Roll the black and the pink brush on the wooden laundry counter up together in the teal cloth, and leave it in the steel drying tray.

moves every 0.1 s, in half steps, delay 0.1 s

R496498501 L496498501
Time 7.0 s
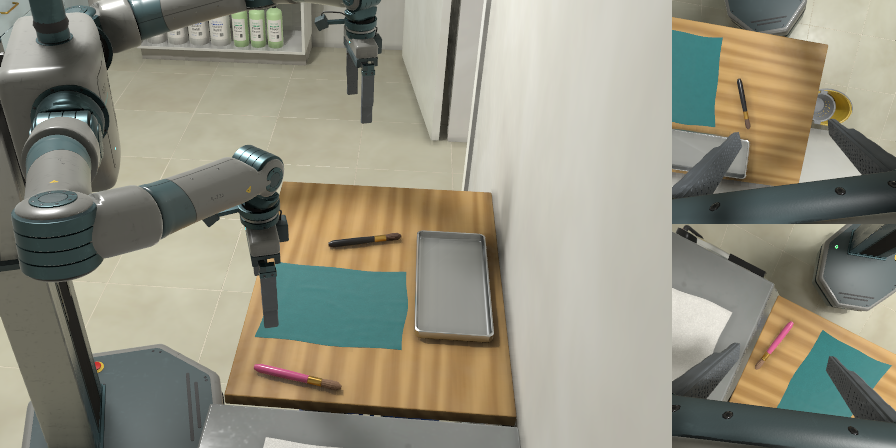C537 R468734499500600500478500598128e411650438 L511712637500600500478500598128e452661695

hold
R499502496500502500500
R504508491499508498500e500524494
R508518485501512498500e497544488
R513528480501518498500e498566486
R518536474501522498500e498580486
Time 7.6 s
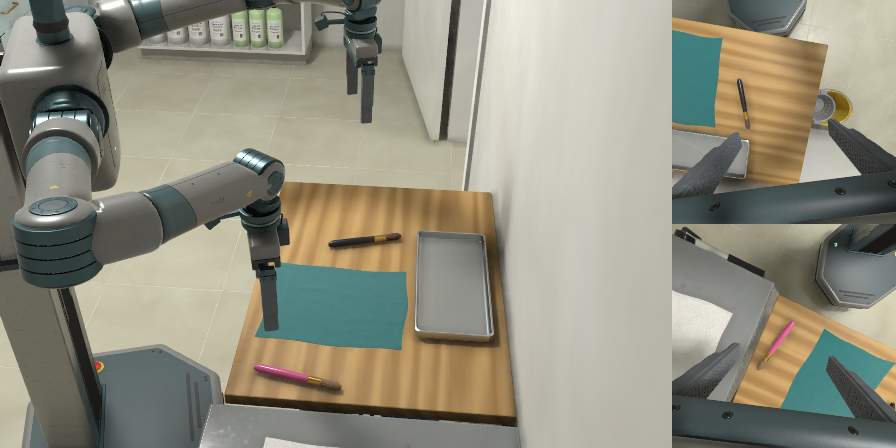C537 R469735498500600500482500598128e411653437 L511712637500600500478500598128e452661695

R519546474499526498500e503596489
R520554476499528498500e502608491 Le503500495
R521562479499530498500e503620497 Le505500494
R521568486499530498500e504622501
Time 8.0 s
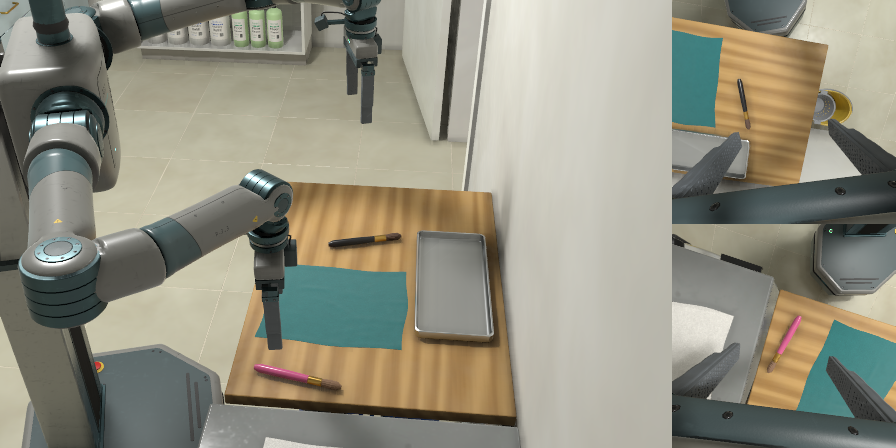C537 R473743494501600501496499600128e411669435 L511712637500600500478500598128e452661695

R521570494500530500500e512630511
R520570503498528501500e518632520
R520566511498526501500e520628526
R520560517498522501500
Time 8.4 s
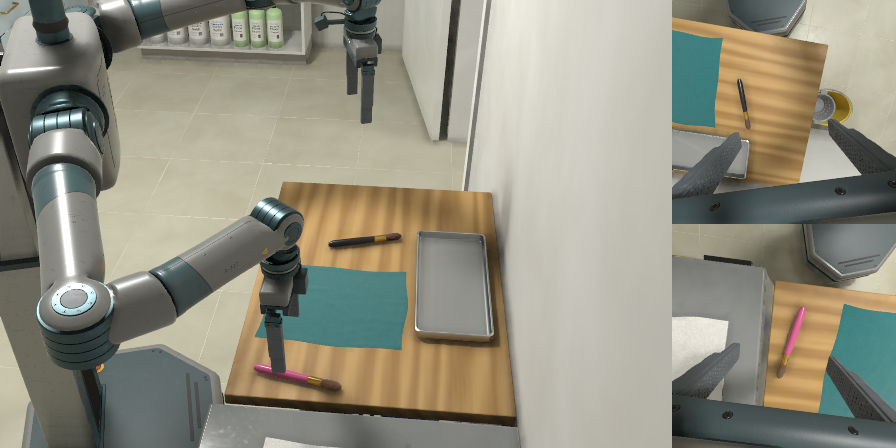C537 R478757492501600501516499599128e413694437 L511712637500600500478500598128e452661695

R516550520499520502500
R514540519501516502500
R509528516500512500500e517556524
R503518512
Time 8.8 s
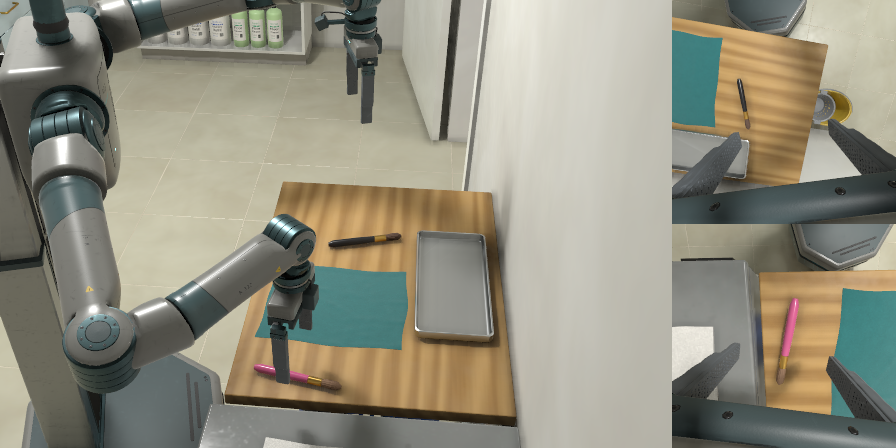C537 R481765495500600500526500596128e415705441 L511712637500600500478500598128e452661695

hold
hold
hold
hold
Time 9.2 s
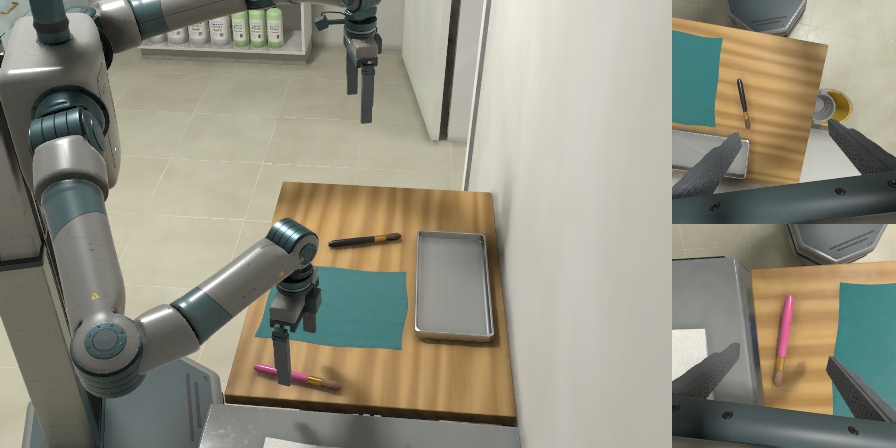C537 R482767496500600500529500596128e416709442 L511712637500600500478500598128e452661695

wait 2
R496496501
R496494501
hold
R497496503
hold
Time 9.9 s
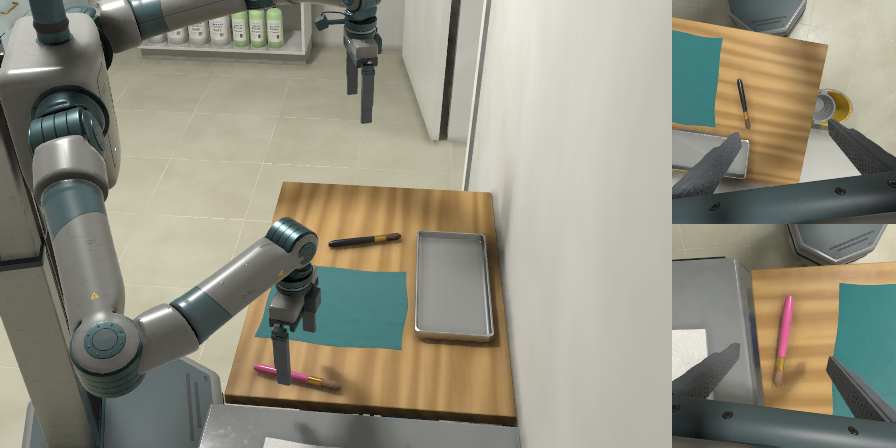C537 R481767497500600500529500596128e416709442 L511712637500600500478500598128e452661695

hold
R496512501500500500472
R496526499498498501460
R496546499498498501460
R497558497500498500460
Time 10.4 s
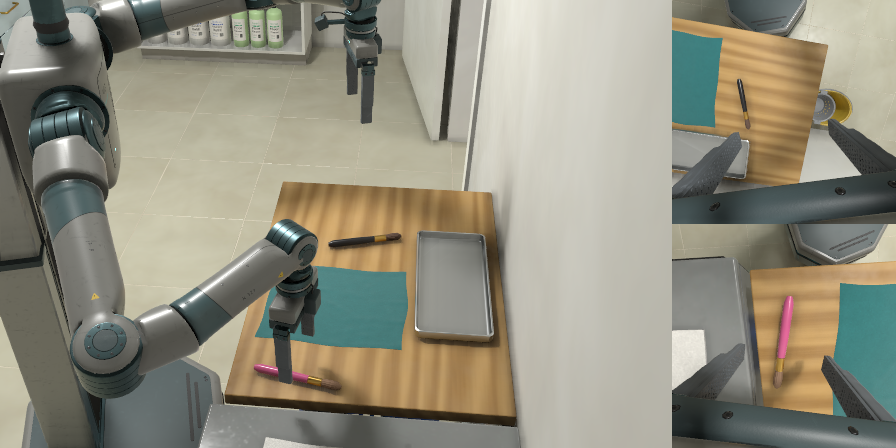C537 R481769497500600500529500596098e416710442 L511712637500600500478500598128e452661695

R497558497500498500460
R498550499500498500466
R496540501
R498534501
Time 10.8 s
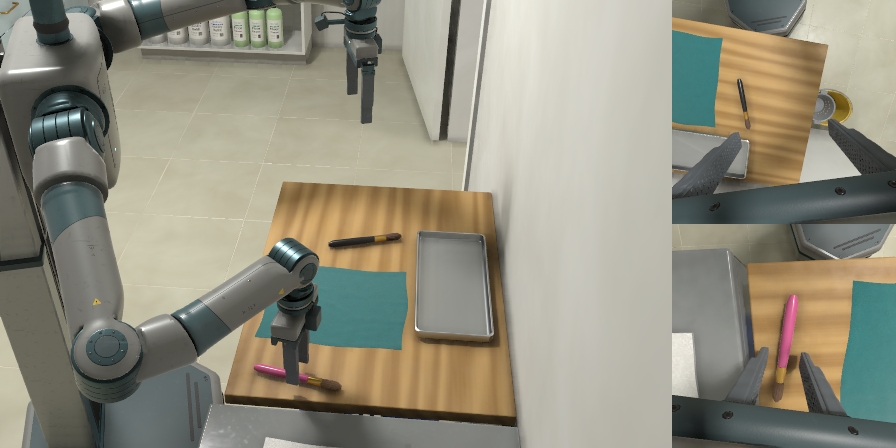C537 R481779496499600500527500596046e415714443 L511712637500600500478500598128e452661695

R498522501
hold
hold
hold
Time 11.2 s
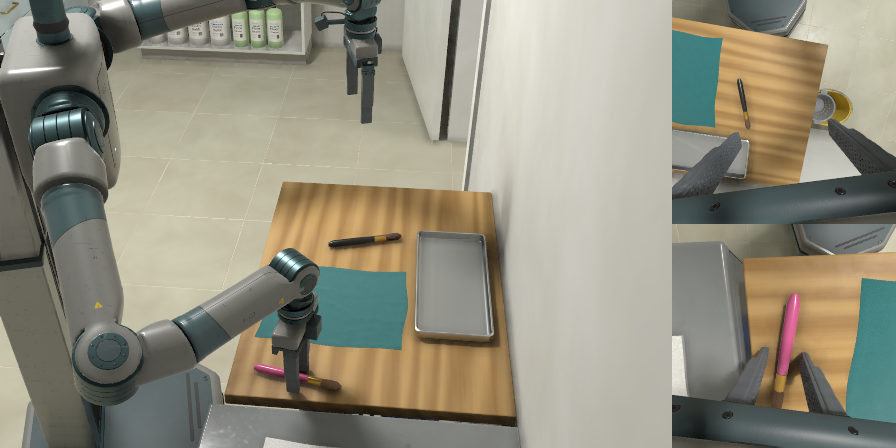C537 R481784496500600500527500596046e414716444 L511712637500600500478500598128e452661695

R497498503500500500460
R499498502500500500460
R498496501500500500462
R498496501
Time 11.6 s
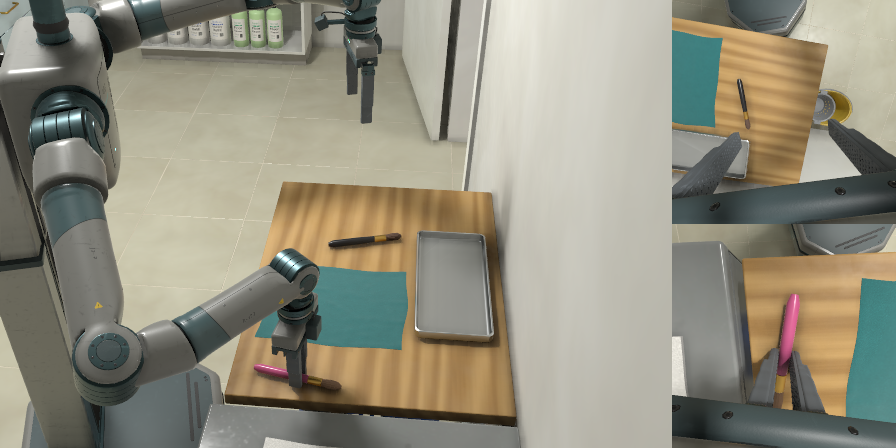C537 R481784496499600500527500596017e414716444 L511712637500600500478500598128e452661695

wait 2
R498480501 L482498511e492488515
R497464503499498498500 L464498525e483478534
R498444515499488498500 L436498544e468480563
R497438534499474498500 L414498556e455492584
